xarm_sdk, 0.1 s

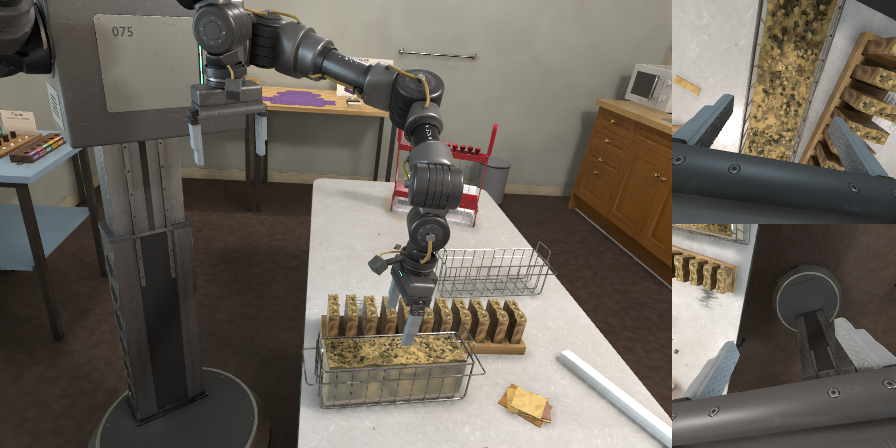R 317 50 480, -3 5 -100, -8 -100 -5, 105. L 573 279 180, -5 -11 -99, -88 47 0, 104. Base. Camera 1064 -300 750, -70 56 -44, 60 80 7
right.set_servo_cartesian([317.4, 50.0, 479.7, -177.4, 1.8, -4.5])
right.set_gripper_position(808)
left.set_servo_cartesian([573.2, 279.0, 179.6, -179.9, -6.8, -118.3])
left.set_gripper_position(800)
base.move(0.0, 0.0, 0.0)

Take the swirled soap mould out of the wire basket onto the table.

right.set_servo_cartesian([332.4, 56.8, 454.4, -172.9, 5.3, -12.8])
right.set_gripper_position(804)
left.set_servo_cartesian([574.6, 278.1, 179.0, -180.0, -6.8, -118.3])
